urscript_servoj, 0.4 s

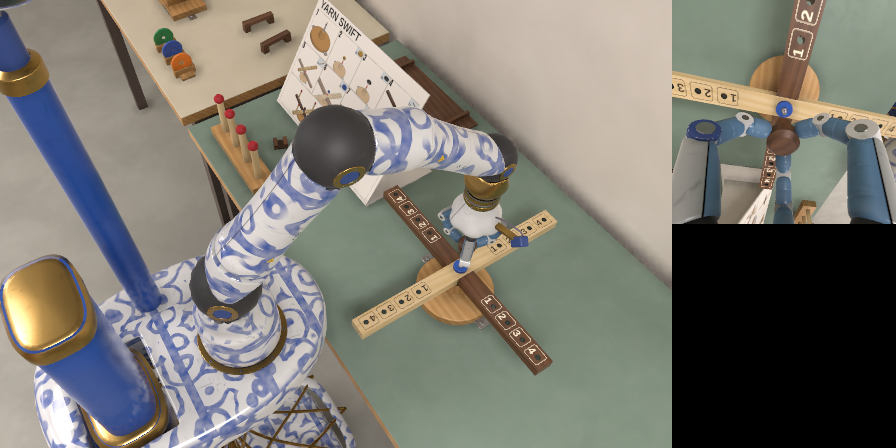R joints 32 25 26 106 -13 52 -163, 489 -84 160, -1 1 -100, -95 30 1, 29, tips 0 -23 132, 19 10 132, -20 11 132. Torso joints 585. Base. Camera -27 -501 1103, 29 51 -81, 85 -52 -2
servoj([0.5588, 0.4427, 0.4483, 1.8557, -0.2286, 0.9016, -2.8366])
rq_move(203)
set_thumb([0.000, -0.023, 0.132])
set_index([0.019, 0.010, 0.132])
set_middle([-0.020, 0.011, 0.132])
set_torso([0.585])
set_base([0.000, 0.000, 0.0000])

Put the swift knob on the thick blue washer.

servoj([0.5319, 0.4883, 0.4247, 1.8964, -0.2738, 0.8180, -2.7937])
rq_move(229)
set_thumb([0.000, -0.019, 0.130])
set_index([0.013, 0.008, 0.129])
set_middle([-0.015, 0.008, 0.129])
set_base([0.000, 0.000, 0.0001])
